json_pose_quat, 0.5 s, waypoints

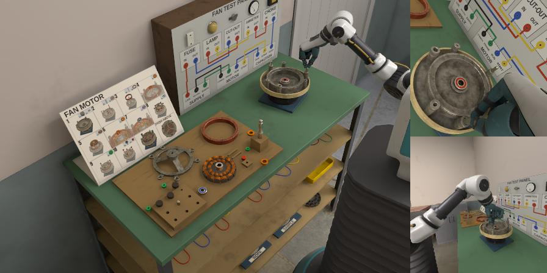R 523 -379 158, 0 0 -100, 94 34 0, 0, tips 12 41 124, 17 51 125, 6 44 70, -10 41 61, -22 40 56. Base. Camera -45 1022 1098, 47 -58 -67, -80 -60 -4
{"arm": {"position": [0.523, -0.379, 0.158], "rotation": [0.002, 0.575, 0.818, -0.001], "gripper": 0.000, "thumb": [0.012, 0.041, 0.124], "index": [0.017, 0.051, 0.125], "middle": [0.006, 0.044, 0.070], "ring": [-0.010, 0.041, 0.061], "little": [-0.022, 0.040, 0.056]}, "base": [0.000, 0.000, 0.000]}

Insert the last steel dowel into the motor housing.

{"arm": {"position": [0.522, -0.379, 0.185], "rotation": [-0.001, 0.575, 0.818, 0.000], "gripper": 0.010, "thumb": [0.015, 0.029, 0.125], "index": [0.015, 0.064, 0.125], "middle": [0.006, 0.044, 0.074], "ring": [-0.010, 0.041, 0.064], "little": [-0.022, 0.040, 0.059]}, "base": [0.000, 0.000, -0.001]}
